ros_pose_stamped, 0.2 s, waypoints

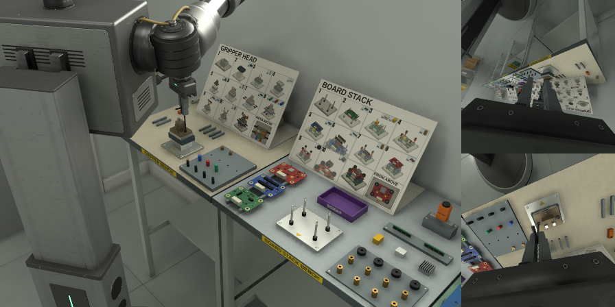R 487 -109 1026, 0 0 -100, 67 75 0, 4. L 399 308 1107, 0 -71 -71, 100 0 0, 22. Base. Camera -860 -622 1774, 81 21 -54, 24 -97 -1
right_pose: {position: {x: 0.4870, y: -0.1087, z: 1.0258}, orientation: {x: 0.357, y: 0.934, z: 0.002, w: 0.000}}
right_gripper: {position: 0.0044}
left_pose: {position: {x: 0.3987, y: 0.3084, z: 1.1071}, orientation: {x: 0.652, y: 0.654, z: -0.272, w: 0.269}}
left_gripper: {position: 0.0216}
base: {forward: 0.0000, left: 0.0000, turn_left: 0.000}

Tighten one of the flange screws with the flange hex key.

right_pose: {position: {x: 0.4872, y: -0.1079, z: 1.0246}, orientation: {x: 0.357, y: 0.934, z: 0.002, w: 0.000}}
right_gripper: {position: 0.0000}
